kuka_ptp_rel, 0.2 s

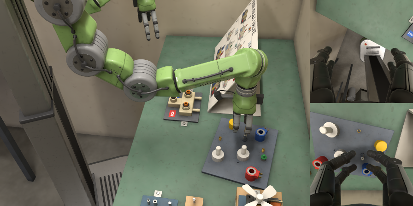R joints 16 7 31 67 131 134 49, 519 -327 86, 0 0 -100, 41 91 0, 23, tips 18 -19 146, 18 20 146, -18 19 146, -18 -19 146. L joints 2 -56 85 85 115 154 -157, 348 206 190, 0 0 -100, 0 -100 0, 126, tips 18 74 147, 18 -74 147, -18 -74 147, -18 74 147. Torso joints 832. Base. Camera 136 -987 908, 12 72 -69, 96 -25 -9

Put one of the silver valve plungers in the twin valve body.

R: PTP_REL {A1 -0.14, A2 0.65, A3 -1.76, A4 -0.23, A5 1.56, A6 -2.33, A7 1.70}
R: GRIP(18.5)
R: SET_thumb({thumb_x 0.0, thumb_y 2.7, thumb_z 0.4})
R: SET_index({index_x 0.0, index_y -3.5, index_z -1.0})
R: SET_middle({middle_x 0.0, middle_y -2.1, middle_z 0.0})
R: SET_ring({ring_x 0.0, ring_y 2.1, ring_z 0.0})
